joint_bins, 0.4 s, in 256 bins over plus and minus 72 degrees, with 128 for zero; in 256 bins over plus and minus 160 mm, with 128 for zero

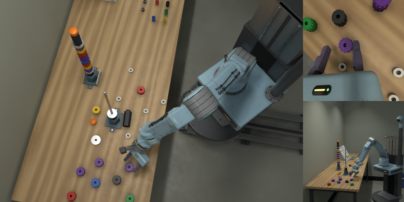R joints -16 52 -20 108 -14 -35 -139, 693 17 768, 74 4 -67, 5 -100 -1, 54. Torso joints 444. Base. Camera 760 268 2211, -21 -27 -94, -80 60 1

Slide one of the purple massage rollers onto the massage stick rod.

128 131 128 124 128 128 129 190 128 128 128 128
